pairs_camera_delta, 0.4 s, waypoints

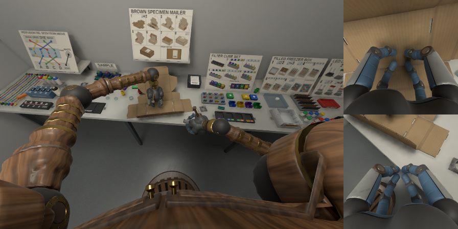R 117 58 813, -43 -1 90, 87 26 42, 15, tips 0 -17 179, 17 0 179, 0 17 178, -17 0 179. L -128 -91 961, -2 58 81, -71 57 -42, 36, tips 0 28 179, 28 0 180, 2 -28 179, -30 0 180. Base. Head -8 56. Camera 763, 0 -57 -82

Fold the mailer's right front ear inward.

R: position x=+0 y=-1 z=+1 rotation rx=+0.0 ry=-0.7 rz=-0.5 grip=-1 thumb thumb_x=+0 thumb_y=+0 thumb_z=+0 index index_x=+0 index_y=+0 index_z=+0 middle middle_x=+0 middle_y=+0 middle_z=+0 ring ring_x=+0 ring_y=+0 ring_z=+0 | L: position x=+1 y=+5 z=+9 rotation rx=-0.1 ry=-0.1 rz=+0.0 grip=+13 thumb thumb_x=+0 thumb_y=+0 thumb_z=+0 index index_x=+0 index_y=+0 index_z=-1 middle middle_x=-4 middle_y=-12 middle_z=+5 ring ring_x=+1 ring_y=+0 ring_z=-1 | base forward=+0 left=+0 turn_left=+0.0
